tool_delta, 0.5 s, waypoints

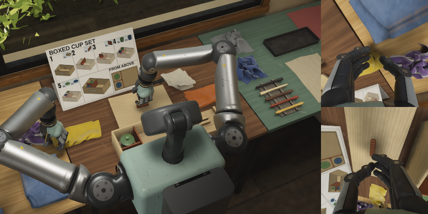R -10 1449 1198, -11 98 18, 51 21 -83, 0, tips 0 -7 145, 23 2 146, 0 8 148, -23 2 146. L -365 1458 952, 0 100 1, -99 0 12, 23, tips 0 21 145, 23 -19 147, 0 -19 147, -23 -19 146. Base. Camera 1554, 4 78 62, 100 -5 0

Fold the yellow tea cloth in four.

R492500501499500501525t500481500i500519500m500513499r500519500 L497500501500500508504t500502500i500498500m500498500r500498500 B500500500
